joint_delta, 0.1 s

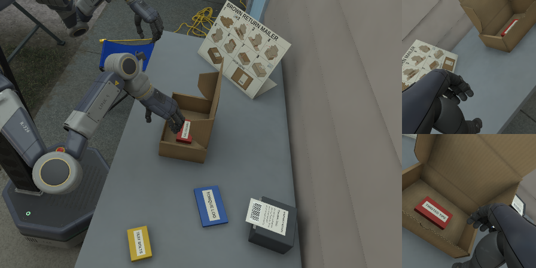R joints 29 69 -74 106 38 -95 62, 502 -71 949, 0 0 -100, 100 2 0, 73, tips 15 3 124, 21 90 126, 4 91 125, -12 91 122, -27 91 109. L joints 98 40 -55 125 70 -95 -17, 363 335 962, 13 -5 -99, -93 33 -14, 40, tips 15 -19 124, 21 -74 126, 4 -75 125, -12 -75 122, -28 -77 109. Torso joints 539. Base. Camera 584 -675 1663, 5 63 -77, 98 11 15

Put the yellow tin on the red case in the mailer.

R611486499540534537415500t500500500i500500500m500500500r500500500l500502500 Lt500500501i500500500m500500500r500500500l500500500 B500500500
